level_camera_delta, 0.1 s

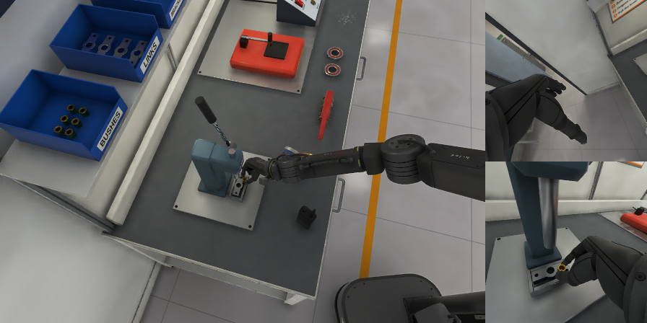R -53 985 414, -48 84 -26, -48 0 88, 4, tips 13 27 105, 13 50 106, 5 37 58, -8 35 51, -18 34 46. L 75 477 -71, 0 100 0, 100 0 9, 81, tips 13 10 103, 18 -89 104, 3 -89 105, -11 -90 102, -24 -88 86. Camera 1058, -6 90 44, 100 6 0

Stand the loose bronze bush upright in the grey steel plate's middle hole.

R485504492500500500496t500507499i501493498m500500500r500500500l500500500 L500500500500500500500
